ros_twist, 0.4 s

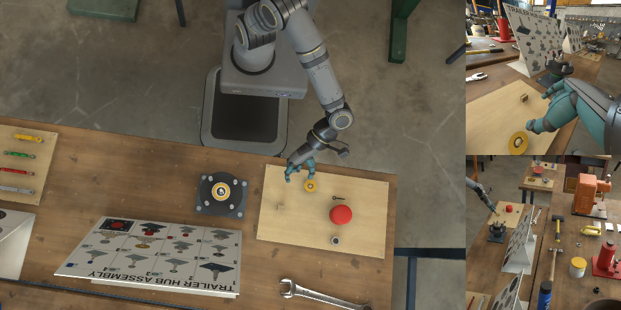R 477 157 80, 58 14 -80, 25 -97 0, 34, tips 13 8 105, 13 71 105, 5 37 62. Base. Camera 685 -26 1172, -23 -1 -97, -8 100 1

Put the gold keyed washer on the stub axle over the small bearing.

twist: {linear: {x: -0.001, y: 0.064, z: -0.046}, angular: {x: 0.01, y: -0.01, z: 0.03}}
gripper: {position: 0.034}
thumb: {thumb_x: 0.000, thumb_y: 0.000, thumb_z: 0.000}
index: {index_x: 0.000, index_y: 0.000, index_z: 0.000}
middle: {middle_x: 0.000, middle_y: 0.000, middle_z: 0.000}
cmd_vel: {linear: {x: 0.000, y: 0.000}, angular: {z: 0.000}}
